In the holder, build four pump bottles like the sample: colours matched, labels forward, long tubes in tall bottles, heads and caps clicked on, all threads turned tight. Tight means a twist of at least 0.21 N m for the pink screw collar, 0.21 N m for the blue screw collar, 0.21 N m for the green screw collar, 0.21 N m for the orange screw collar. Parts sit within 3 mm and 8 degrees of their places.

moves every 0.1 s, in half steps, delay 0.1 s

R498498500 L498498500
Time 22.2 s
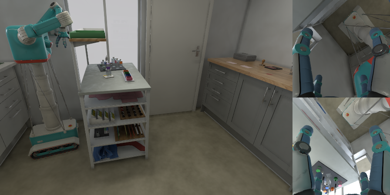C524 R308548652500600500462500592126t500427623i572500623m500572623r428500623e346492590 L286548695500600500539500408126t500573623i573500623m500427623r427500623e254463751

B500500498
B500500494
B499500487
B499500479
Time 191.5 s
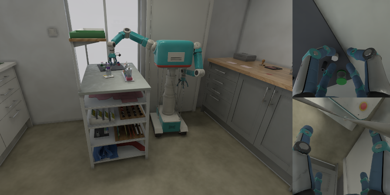C524 R631690776499600500508500600126t500427623i572500623m500572623r428500623e660625710 L405606707500600499575499434034t500524623i524500623m500476623r476500623e443526763

L474522520500446500500
L485512511500470500500
L496502502500488500500
hold
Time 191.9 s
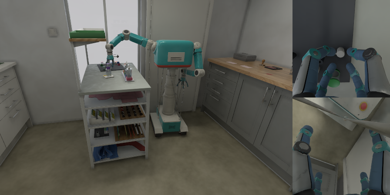C524 R631690776499600500508500600126t500427623i572500623m500572623r428500623e660625710 L401611710500600499592499461034t500524623i524500623m500476623r476500623e442529763

hold
L500510500
L502524502
L502530500
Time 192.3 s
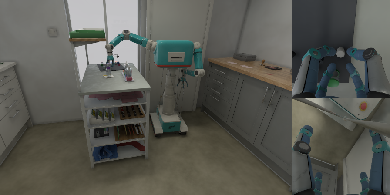C524 R631690776499600500508500600126t500427623i572500623m500572623r428500623e660625710 L401612710500600499593500462034t500524623i524500623m500476623r476500623e442529763

L502528500
L500516500
Lt500496500i496500500m500504500r505500500
Lt500495500i495500500
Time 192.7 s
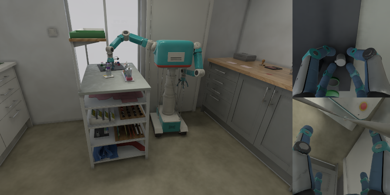C524 R631690776499600500508500600126t500427623i572500623m500572623r428500623e660625710 L401617710500600499593500462034t500524623i524500623m500476623r476500623e441531762

Lt500495500i495500500m500505500r506500500
Lt500495500i495500500m500505500r506500500
Lt500495500i495500500m500505500r506500500
Lt500495500i495500500m500505500r506500500
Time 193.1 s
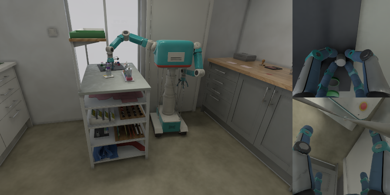C524 R631690776499600500508500600126t500427623i572500623m500572623r428500623e660625710 L401617710500600499593500462023t500518623i519500623m500481623r482500624e441531762

Lt500495500i495500500m500505500r506500500
Lt500495500i495500500m500505500r506500500
Lt500498499i497500499m500503499r504500498
Lt500495497i492500496m500508496r509500495
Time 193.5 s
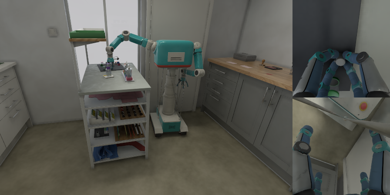C524 R631690776499600500508500600126t500427623i572500623m500572623r428500623e660625710 L401617710500600499593500462015t500513624i515500624m500485624r487500625e441531762

Lt500492495i487500493m500513493r514500492
Lt500491495i485500492m500514493r515500492
L502494498500502500500i486500492m500513493r514500492
L504474496500504500500
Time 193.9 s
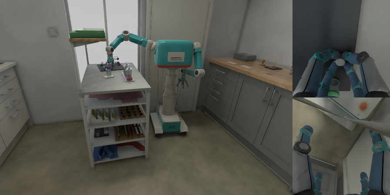C524 R631690776499600500508500600126t500427623i572500623m500572623r428500623e660625710 L401617710500600499592500462013t500512623i514500623m500486623r488500624e441531762

L511450493500512500500
L530428483502532500500
L551418471502552500500
L568422460500570500500
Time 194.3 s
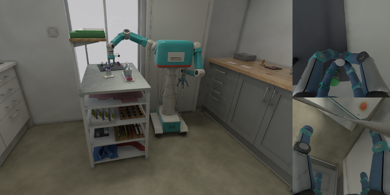C524 R631690776499600500508500600126t500427623i572500623m500572623r428500623e660625710 L406606708500600499585500447013t500512623i514500623m500486623r488500623e443527764

L579436453500582500500
L583450448500588498500
L584462446500590500500
L584468446500590500500
